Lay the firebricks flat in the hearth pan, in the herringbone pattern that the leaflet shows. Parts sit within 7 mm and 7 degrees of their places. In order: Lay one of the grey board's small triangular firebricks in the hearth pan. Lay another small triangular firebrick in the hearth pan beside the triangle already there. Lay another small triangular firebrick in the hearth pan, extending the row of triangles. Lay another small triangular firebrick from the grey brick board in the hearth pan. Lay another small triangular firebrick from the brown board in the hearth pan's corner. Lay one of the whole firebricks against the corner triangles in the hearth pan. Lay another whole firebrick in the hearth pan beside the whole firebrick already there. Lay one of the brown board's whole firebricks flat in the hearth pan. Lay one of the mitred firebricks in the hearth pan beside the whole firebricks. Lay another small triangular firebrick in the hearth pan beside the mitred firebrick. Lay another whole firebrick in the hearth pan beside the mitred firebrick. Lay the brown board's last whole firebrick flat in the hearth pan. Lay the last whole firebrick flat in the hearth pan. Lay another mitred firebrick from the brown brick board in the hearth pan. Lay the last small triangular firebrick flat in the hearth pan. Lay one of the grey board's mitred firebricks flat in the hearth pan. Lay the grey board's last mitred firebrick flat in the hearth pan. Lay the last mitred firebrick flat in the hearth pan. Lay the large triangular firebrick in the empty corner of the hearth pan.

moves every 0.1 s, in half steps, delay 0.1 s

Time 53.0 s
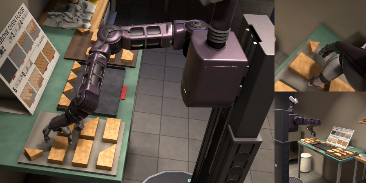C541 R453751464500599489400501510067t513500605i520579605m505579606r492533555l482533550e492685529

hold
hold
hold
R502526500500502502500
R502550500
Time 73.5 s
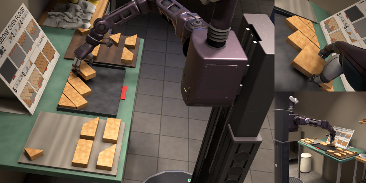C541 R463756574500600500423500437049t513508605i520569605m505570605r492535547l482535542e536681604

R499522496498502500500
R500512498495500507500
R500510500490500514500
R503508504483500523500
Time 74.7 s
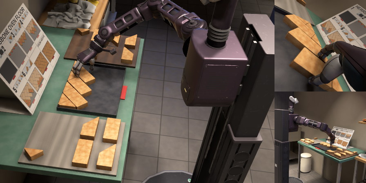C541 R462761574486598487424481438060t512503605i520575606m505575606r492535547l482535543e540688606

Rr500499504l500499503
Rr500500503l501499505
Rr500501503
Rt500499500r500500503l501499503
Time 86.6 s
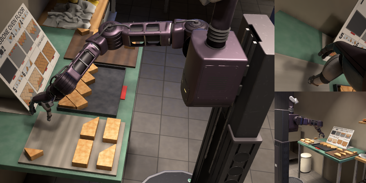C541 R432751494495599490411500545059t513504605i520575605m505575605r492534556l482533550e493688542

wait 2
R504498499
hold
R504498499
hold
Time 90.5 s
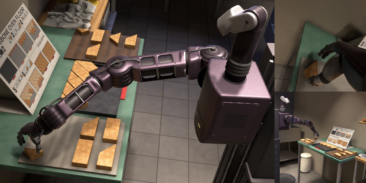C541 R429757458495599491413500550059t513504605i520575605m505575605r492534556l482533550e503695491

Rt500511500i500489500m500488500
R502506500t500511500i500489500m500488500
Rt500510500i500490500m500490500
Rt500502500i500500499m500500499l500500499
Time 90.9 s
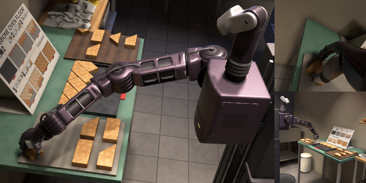C541 R429761458495599491413500550043t513510605i520566606m505566606r492534556l482533550e504696490

Rt500507499i499499499m500499498r500500498l500500498
R502498498t500511498i499497499m500497498l501500498
R502484498r500500497l501501498
R502466500502500500500t501512498i499493499m500493499l501501498
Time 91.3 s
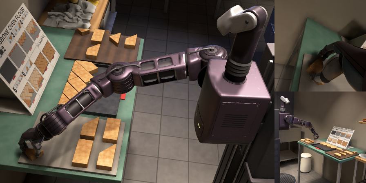C541 R429760458495599491413500550041t513512604i520566605m505566605r492534553l482533548e504696490

R502448502506500497500m500492499r500500498
R505440509509502495500r500500498l500500498e491458509
R515454530511502494500t501512499i499493500m501493499r500500498l500500498e492460529
R525474557511500494500
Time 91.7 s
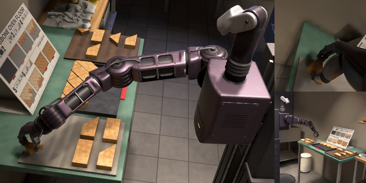C541 R430751460497600496413499550039t513513604i520565605m504565605r492534551l482534546e502689493

R538492591509500495500r500500498l500500498
R545496615
R552498630
R554498634r500501498l500501499e542484635
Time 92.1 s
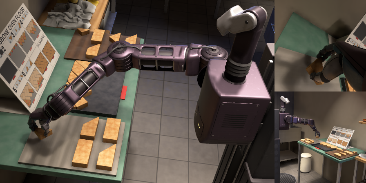C541 R437750480499600500413499550039t513513605i521565606m505564605r492534549l482534544e505687514

R554498634e551480626
R554498632e557482615
R554498632e569486611
R554498634e571488599
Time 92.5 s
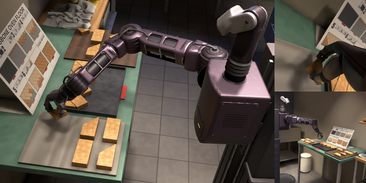C541 R446750505499600500413499550039t513513605i521565606m505564605r492535548l482534543e515683537

R554498634r499501499
R554498632
R554498632
R552496632
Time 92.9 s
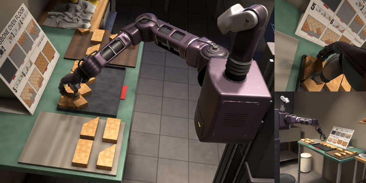C541 R456750530499600500413499550039t513513605i521565606m505564605r491536547l482535543e530682554

R552496634
R554498632
R554498634
R554498632
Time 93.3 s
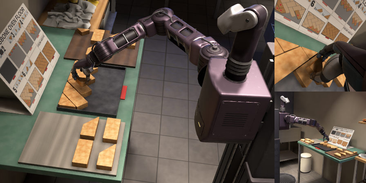C541 R465750555499600500413499550039t513513605i521565606m505564605r491536547l482535543e546681564

R552498632
R552498632
R549502626
R545508613
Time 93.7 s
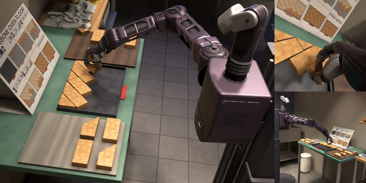C541 R474750580499600500413499550039t513513605i521565606m505564605r491536547l482535543e558680568

R535514584
R522514555
R512510527
hold
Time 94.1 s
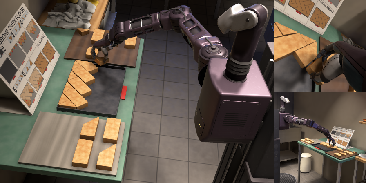C541 R479753593499600500413499550039t513513605i521565606m505564605r491536547l482535543e560681569

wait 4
R499498496
hold
hold
hold
R496508499498504498500
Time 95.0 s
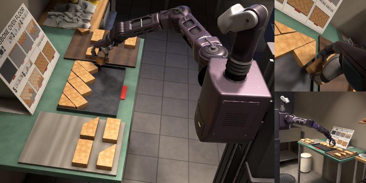C541 R479753593499600500413499550039t513513605i521565606m505564605r491536547l482535543e560681569

R492520501496506499500
R494526501496506499500
R498524498
R502518498
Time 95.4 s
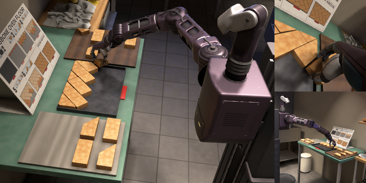C541 R478757593500600498415501553039t513513605i521565606m505564605r491536547l482535543e557683568

R501516496500500502500
R500512498505500507500
R498510500510500515500
R502508500515502522500
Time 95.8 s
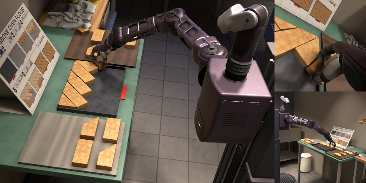C541 R477760593496600501415496553039t513513605i521565606m505564605r491536547l482535543e556684567

R506508497516500526500t500512498r500501500l500501500
R505504493511500521500t500508499i499497499m501497499r500500501l500500501
Rt500500499i499503500m501503500r500499505l500499503
Rt500495500i499507500m501507500l501498506
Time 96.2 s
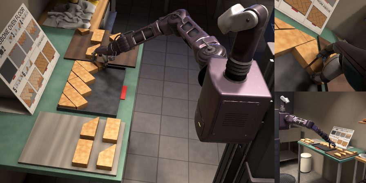C541 R477761593483598508417482552041t513512604i521566605m505566605r491535549l481534544e560685568

Rt500494500i499507500m500507500r500499506
Ri499506500m500506500
Rm500504500r500499503
Rm500501500l500500501
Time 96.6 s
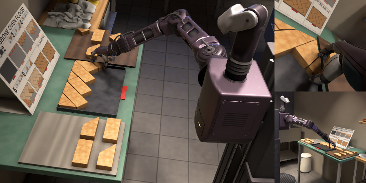C541 R477761593483598508417482552054t513507604i520573606m505573605r491534555l482533549e560685568

Ri500499500m500499500
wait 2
R500484498500500498500
R499468496499500496500
R498450486497500490500
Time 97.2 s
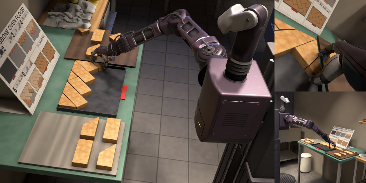C541 R477759593484598507417482552054t513506604i520573606m505572605r491534555l482533550e560684569

R499446466491500483500t500494500i500506500m500506500
R496458434489500479500t500493500m500507500
R496480402487498480500
R494494378490498485500
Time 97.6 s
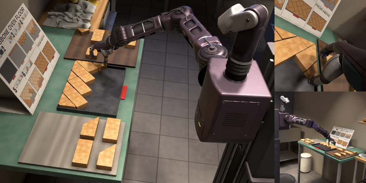C541 R477751583495600502415495553066t513500605i520578606m505579605r491534555l482533550e561681569

R495500367493500491500i500501500
R494500363495500497500
R496500363496500501500e464500491
R495500359496498503500e460504488
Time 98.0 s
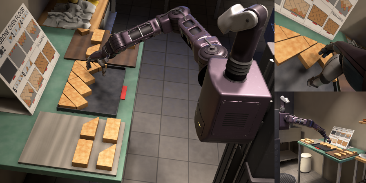C541 R477751561499600498415500553067t513499604i520579606m505579605r491534555l482533550e557682568

R495498359498496502500e453508485
R497502359496490501500e446514480
R496500361496486501500
R496500363496482501500
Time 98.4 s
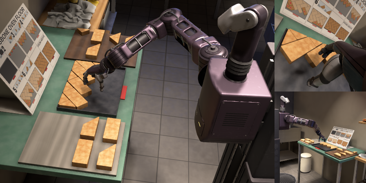C541 R476751535498600496413500550067t513499604i520579606m505579605r491534555l482533550e547684564

R496500361498478500500
R496500361498476500500
R496500361496476501500e426516448
R496500361496476501500e427516444
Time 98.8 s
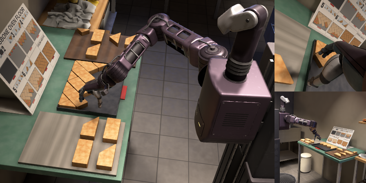C541 R476751510498600495407500537067t513499604i520579606m505579605r491534555l482533550e534688556

R498500361496476501500e426514436
R498500361496476501500e424512424
R496500363496476501500e421488417
R497498371496478501500e427478414
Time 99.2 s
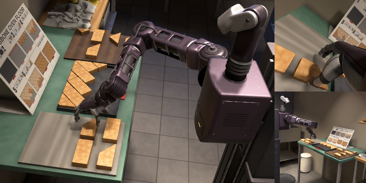C541 R475751484499600492403500523067t513499604i520579606m505579605r491534555l482533550e519689542

R497498383498480500500e435472413
R499500411498484500500e454476432
R499500439e471486454
R502498469498494500500e486492476
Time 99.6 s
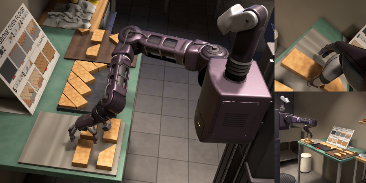C541 R475752464500600490401501511067t513499604i520579606m505579605r491534555l482533550e510684528

Re497500492
hold
hold
hold
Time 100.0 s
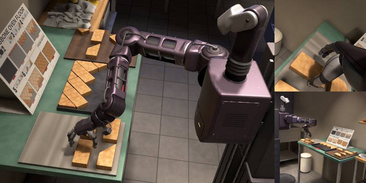C541 R475751462500599490400501509067t513499604i520579606m505579605r491534555l482533550e509684527

hold
hold
R502500500
hold
R502500500
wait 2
R500524498500502502500
R500546498
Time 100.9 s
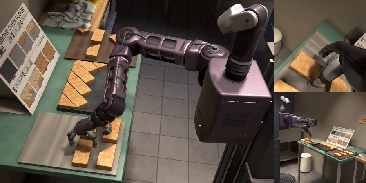C541 R475752462500599490400501509068t513499604i520579606m505579605r491534555l482533550e510685527

R500554500
R500540500
R502522500
hold
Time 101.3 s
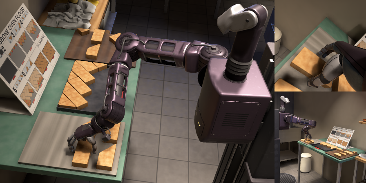C541 R474760462499599490400500510068t513499604i520579606m505579605r491534555l482533550e510691526

hold
Rt500506500i500495500m500494500
Rt500512500i500489500m500488500
Rt500512500i500489500m500488500
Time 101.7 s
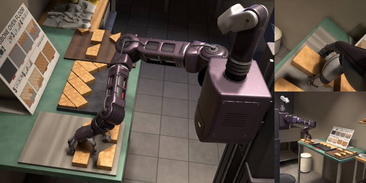C541 R475761462499599490400500510056t513505605i520574606m505573605r491534555l482533550e510691526

Rt500506500i500494500m500497500
Rt500504500i500501500
Rt500513499i499497500m500495499r500500498l500500498
Rt501521498i499493500m500491498l501500498
Ri499492500r500500497
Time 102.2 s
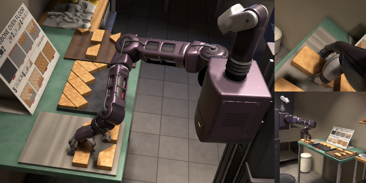C541 R475761462499599490400500510050t513509605i520571606m505571605r491534554l482533548e510691526

R500496498t501521497i499489499m500487498l501500498
R500484498r500500498e496484499
R500468498502500500500r500500498l500500498
R502446500506500499500r500500498l500500498e492456497
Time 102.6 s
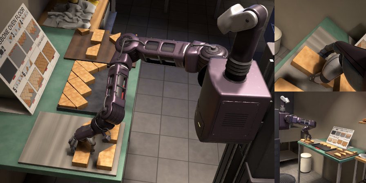C541 R474759462499599490401500510049t513509605i519571606m505571606r491533552l482533546e510689526

R503436506510500501500e489434494
R504448528514500500500t501522496i500490499r500501498l500501498e497436508
R508472555514500498500e512460529
R511490589e536478565
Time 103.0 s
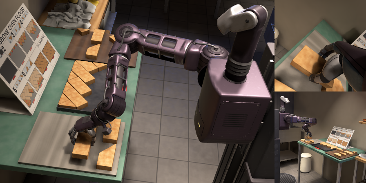C541 R475750467499600497401500510049t513509605i520571606m505571606r492534549l482534544e509679528

R513496615502502500500r500501498l500501499e558484592
R515496627498504500500e579494608
R517498629498510500500
R517498629498518500500
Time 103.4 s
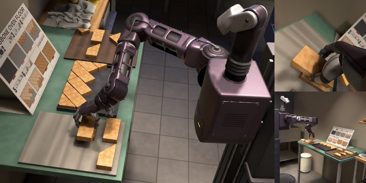C541 R477750490500600497401500513049t513509605i520571606m505571606r492535548l482535543e522678546

R515498627498526500500
R513496629498530500500
R513496631498532500500e587496558
R515496631496532503500e586492550
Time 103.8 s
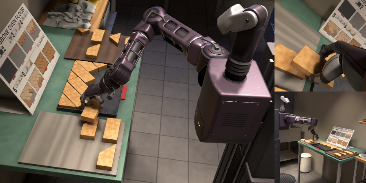C541 R479750514499600496405500530049t513509605i520571606m505571606r492535547l482535543e538678560

R515498629496534503500
R515498627498532502500
R513496629498532502500
R513496631498532502500
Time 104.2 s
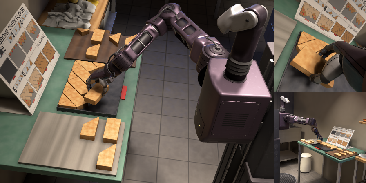C541 R481750539497600494413500549049t513509605i520571606m505571606r492535547l482535543e553678567

R515496631498534502500
R515496629498534502500
R515498627498532502500
R514502621498530502500
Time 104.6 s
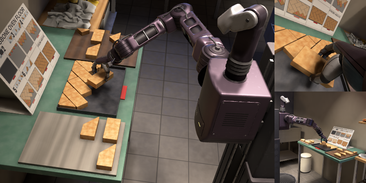C541 R483750563494600493425500566049t513509605i520571605m505571606r492535547l482535543e563679569

R512508609498528502500
R508512584500522502500
R506514554500516502500
R504508524
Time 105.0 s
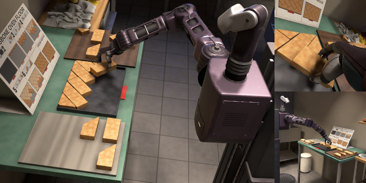C541 R484753581492599493436500577049t513509605i520571605m505571606r492535547l482535543e564679570

hold
R502498500
hold
hold
R498506498502500498500
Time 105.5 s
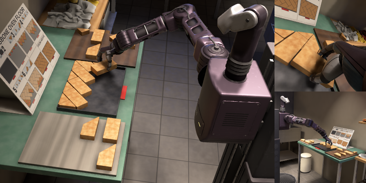C541 R484753582491599493437500578049t513509605i520571605m505571606r492535547l482535543e564679570

R495516497503500495500t502522496m499488497r500501499
R495522497
R497520496
R502516498
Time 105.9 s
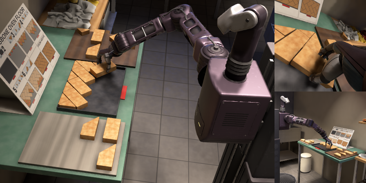C541 R484757582494600494437500578049t513509604i520571605m505570605r492536547l482535543e561680569

R500510498502500502500
R496508499507500505500
R494506499514500510500
R497508496521500517500
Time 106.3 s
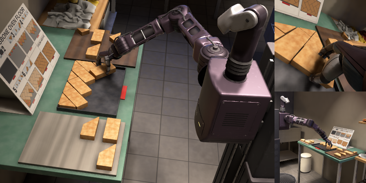C541 R483760582491600498437495578049t513509604i520571605m505570605r492536547l482535543e560681569

R501508494523500519500t501517498i499492499m500491498
R501506494518500515500t500506500i500498500m500497500
Rt500499500i500501500m500501500
Rt500497500i500504500m500504500
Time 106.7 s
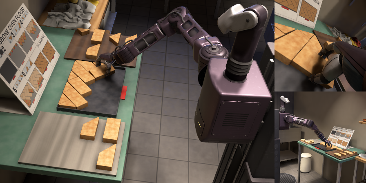C541 R483761582481598510438480576052t513507605i520571605m505571605r492536547l482535543e560682568

Rt501496500i500506500m500506500
Rt500495500i500504500r500500503l500500501
Rr500499503l500498504
Rt499499500r500498506l500499503
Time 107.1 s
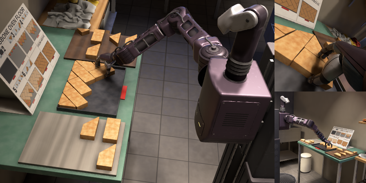C541 R482761582481598510438481576061t513502604i520576605m505576605r492535549l482534544e559682568

Rr500500504
Rr500500503l501499503
Rr500500502
hold
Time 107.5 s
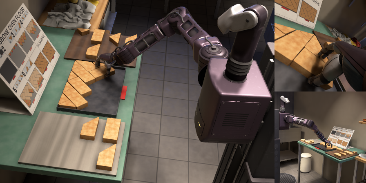C541 R482761582481598509438481576061t513502605i520576605m505576605r492534554l482532549e559682568

Rr500500501l500500501
Rr500500501l500500501
R502490498
R502476498498500498500
R506458501495498493500
R517444506491496483500
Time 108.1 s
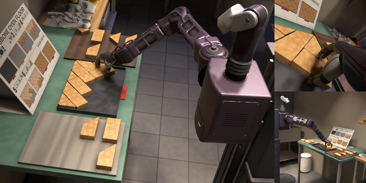C541 R483758582482598509438482576061t513502605i520576605m505576605r492534555l482532550e562681569

R540450508491488477500t500497500i500503500m501503500
R569468514488482473500
R596488518491474477500t500498500m500502500
R610496522494470487500i500501500
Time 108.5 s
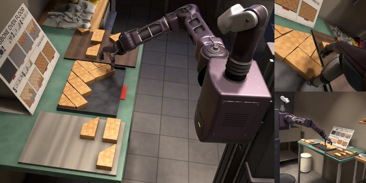C541 R492751584496600502430496572066t512500605i520578605m506579605r492534555l482532550e574679571

R621500523497468494500e626500491
R625498524500470498500e629500483
R619500523500476498500
R612500522500484498500
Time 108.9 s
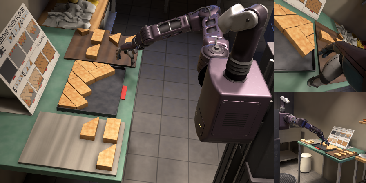C541 R514750589499600500418500557067t512499604i520579605m505579605r492534555l482532550e597679569

R591500517
R565498513500498500500
R535500505
R514500502
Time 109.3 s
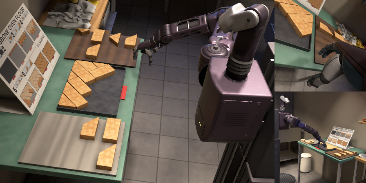C541 R530750593500600500415500553067t512499604i520579605m505579605r492534555l482532550e608675565

hold
hold
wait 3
R497500496
R495500497
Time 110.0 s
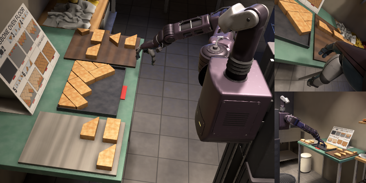C541 R531751593500600500415500553067t512499604i520579605m505579605r492534555l482532550e608675565

hold
hold
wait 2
B499496502
B498490506
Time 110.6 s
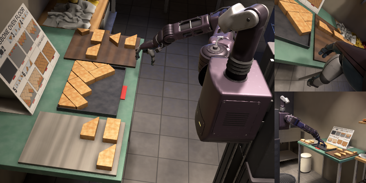C541 R531751593500600500415500553067t512499604i520579605m505579605r492534555l482532550e608675566

B497482511
B495475516
B494468521
B493461525
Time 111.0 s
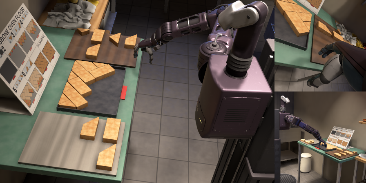C541 R527751598500600500413500550067t512499604i520579605m505579605r492534555l482532550e605675576

B492455528
B491451531
B491446534
B491442536
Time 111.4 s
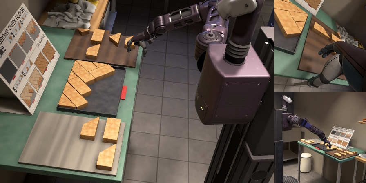C541 R518751611500600500409500542067t512499604i520579605m505579605r492534555l482532550e597675596

B490440537
B490439539
B490438540
B490437540
